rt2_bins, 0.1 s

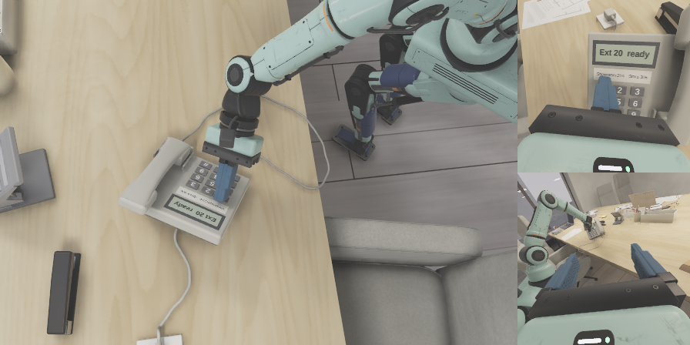R 367 -99 1075, -4 99 -14, 99 2 -12, 94. L 129 728 845, -32 73 -60, 95 25 -21, 0. Camera -10 909 1740, 12 -27 -95, -79 -61 8

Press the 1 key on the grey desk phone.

0 128 128 128 128 128 128 0 128 128 127 128 128 128 254
